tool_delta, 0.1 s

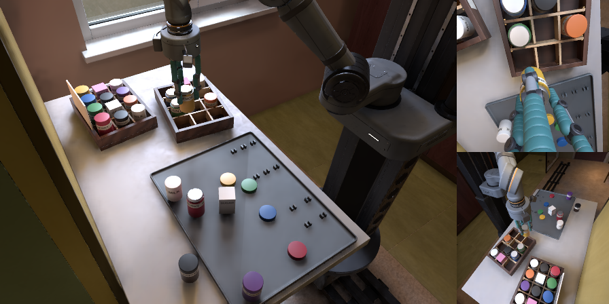R -114 615 836, 1 100 -1, 53 0 85, 44. Camera 779, 1 72 70, 100 -2 0

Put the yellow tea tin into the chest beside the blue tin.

R548529501501501511497
